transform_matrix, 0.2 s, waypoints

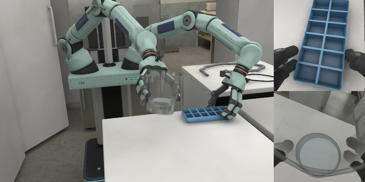R 845 157 168, 83 5 -56, 21 -95 23, 102, tips 0 -63 176, 15 62 178, -15 60 178. L 727 433 30, 16 -55 -82, -98 -20 -6, 91, tips 0 61 177, 15 -51 178, -15 -55 178. Camera 1740 -42 516, -93 11 -34, 14 99 -5
right matrix: 0.518 0.211 0.829 0.845 0.306 -0.951 0.051 0.157 0.799 0.228 -0.557 0.168; gripper: 0.102; thumb: 0.000 -0.063 0.176; index: 0.015 0.062 0.178; middle: -0.015 0.060 0.178
left matrix: 0.131 -0.978 0.163 0.727 -0.810 -0.201 -0.551 0.433 0.571 -0.060 -0.819 0.030; gripper: 0.091; thumb: 0.000 0.061 0.177; index: 0.015 -0.051 0.178; middle: -0.015 -0.055 0.178

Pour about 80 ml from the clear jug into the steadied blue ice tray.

right matrix: 0.472 0.117 0.874 0.829 0.376 -0.923 -0.080 0.174 0.797 0.367 -0.479 0.157; gripper: 0.087; thumb: 0.000 -0.029 0.173; index: 0.015 0.030 0.175; middle: -0.015 0.030 0.175
left matrix: 0.131 -0.978 0.163 0.727 -0.810 -0.201 -0.551 0.433 0.571 -0.059 -0.819 0.030; gripper: 0.088; thumb: 0.000 0.059 0.177; middle: -0.015 -0.052 0.178
